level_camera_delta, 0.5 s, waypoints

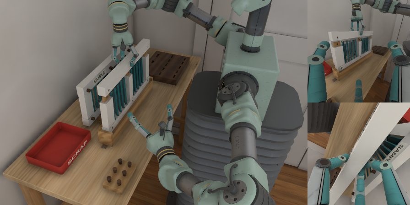R -116 604 1060, 6 100 -1, -93 6 36, 24, tips 0 -33 147, 8 11 141, -7 11 142. L -1 651 736, -31 -6 95, 83 -50 24, 142, tips 0 82 147, 71 -41 147, -71 -41 147. Base. Camera 847, 1 61 79, 100 -2 0

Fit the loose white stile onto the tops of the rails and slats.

R501515499500501499485t500526490i499485495m503481494 L500500500500500500500 B500500500
